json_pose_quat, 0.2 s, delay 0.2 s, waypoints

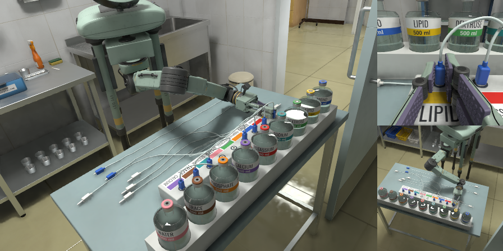R 615 464 77, 90 42 -7, 43 -90 1, 14. Base. Camera 1464 -99 666, -82 21 -53, 31 94 -12
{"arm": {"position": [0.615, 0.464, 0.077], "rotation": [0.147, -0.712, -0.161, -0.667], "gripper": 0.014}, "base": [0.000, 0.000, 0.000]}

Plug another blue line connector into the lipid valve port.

{"arm": {"position": [0.616, 0.464, 0.078], "rotation": [0.146, -0.714, -0.162, -0.665], "gripper": 0.000}}
